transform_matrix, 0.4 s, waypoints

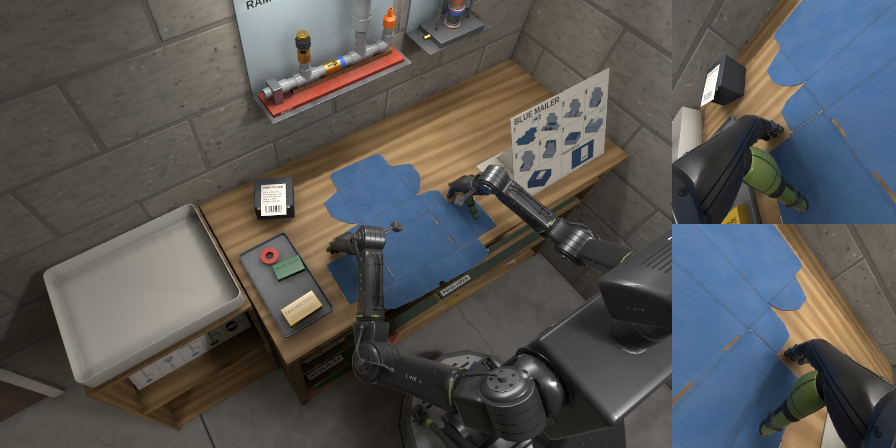R 541 -212 806, -21 -14 -97, 98 -1 -21, 96, tips 15 -12 123, 21 106 124, 4 106 125, -13 107 122, -28 104 102. L 563 199 808, -22 12 -97, -98 -1 22, 96, tips 15 12 123, 21 -106 124, 4 -106 125, -13 -107 122, -28 -104 102. Base. Camera 98 551 1990, 43 -28 -86, -53 -85 0
right matrix: -0.019 0.977 -0.211 0.541 0.990 -0.011 -0.138 -0.212 -0.137 -0.212 -0.968 0.806; gripper: 0.096; thumb: 0.015 -0.012 0.123; index: 0.021 0.106 0.124; middle: 0.004 0.106 0.125; ring: -0.013 0.107 0.122; little: -0.028 0.104 0.102
left matrix: -0.017 -0.976 -0.216 0.563 -0.992 -0.010 0.122 0.199 -0.121 0.217 -0.969 0.808; gripper: 0.096; thumb: 0.015 0.012 0.123; index: 0.021 -0.106 0.124; middle: 0.004 -0.106 0.125; ring: -0.013 -0.107 0.122; little: -0.028 -0.104 0.102
base: 0.000 0.000 0.000

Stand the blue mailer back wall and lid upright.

right matrix: -0.019 0.977 -0.212 0.532 0.990 -0.011 -0.138 -0.212 -0.137 -0.212 -0.968 0.804
left matrix: -0.017 -0.976 -0.216 0.554 -0.992 -0.010 0.123 0.199 -0.122 0.217 -0.969 0.806
